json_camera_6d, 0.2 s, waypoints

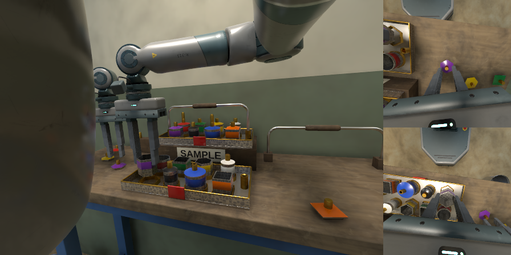R -125 88 499, 7 98 19, -94 0 35, 45. L -270 93 644, 7 98 20, -99 5 9, 31. Camera 256, -6 -98 -20
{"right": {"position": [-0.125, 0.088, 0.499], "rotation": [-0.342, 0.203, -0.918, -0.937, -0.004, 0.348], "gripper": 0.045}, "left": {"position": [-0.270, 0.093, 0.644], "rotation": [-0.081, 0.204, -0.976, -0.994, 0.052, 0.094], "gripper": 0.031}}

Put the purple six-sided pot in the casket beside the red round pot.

{"right": {"position": [-0.125, 0.097, 0.501], "rotation": [-0.343, 0.205, -0.917, -0.937, -0.006, 0.350], "gripper": 0.035}, "left": {"position": [-0.270, 0.093, 0.644], "rotation": [-0.081, 0.205, -0.975, -0.994, 0.051, 0.093], "gripper": 0.031}}
